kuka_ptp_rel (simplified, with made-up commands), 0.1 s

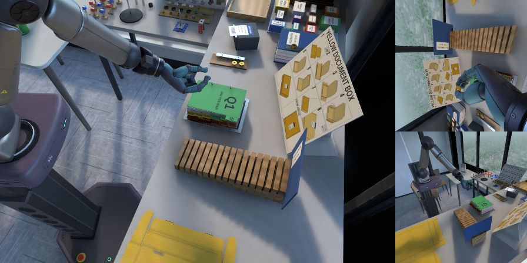R joints -15 39 30 115 57 -55 93, 572 255 300, 91 42 -1, 26 -58 -77, 9, tips 15 35 124, 23 59 125, 7 59 125, -9 41 66, -21 39 60. Torso joints 891. Base. Camera 589 -329 882, -4 54 -84, 100 5 -2

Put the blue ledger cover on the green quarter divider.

PTP_REL {A1 5.31, A2 -0.77, A3 -0.39, A4 0.53, A5 -10.55, A6 2.63, A7 3.14}
GRIP(9.4)
